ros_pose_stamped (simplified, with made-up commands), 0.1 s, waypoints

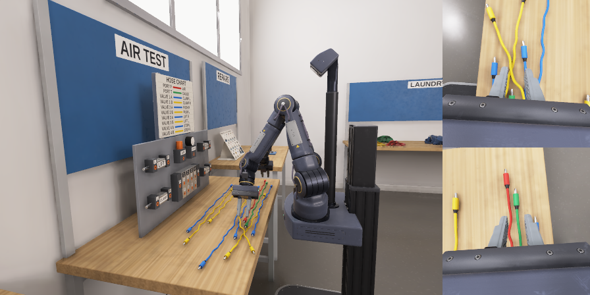R 330 -428 80, 0 -57 -82, -100 0 0, 26. L 334 260 79, 1 57 -82, 100 -1 0, 26. Base. Camera 98 1299 511, 30 -95 -14, -96 -29 -3
right_pose: {position: {x: 0.3305, y: -0.4278, z: 0.0800}, orientation: {x: 0.676, y: -0.673, z: 0.212, w: 0.212}}
right_gripper: {position: 0.0260}
left_pose: {position: {x: 0.3336, y: 0.2601, z: 0.0791}, orientation: {x: -0.676, y: -0.673, z: -0.215, w: 0.210}}
left_gripper: {position: 0.0261}
base: {forward: 0.0000, left: 0.0000, turn_left: 0.000}

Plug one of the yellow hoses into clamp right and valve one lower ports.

right_pose: {position: {x: 0.4045, y: -0.4575, z: 0.0945}, orientation: {x: 0.676, y: -0.672, z: 0.213, w: 0.213}}
left_pose: {position: {x: 0.4213, y: 0.2310, z: 0.0930}, orientation: {x: -0.673, y: -0.675, z: -0.215, w: 0.213}}
base: {forward: 0.0005, left: -0.0001, turn_left: 0.000}
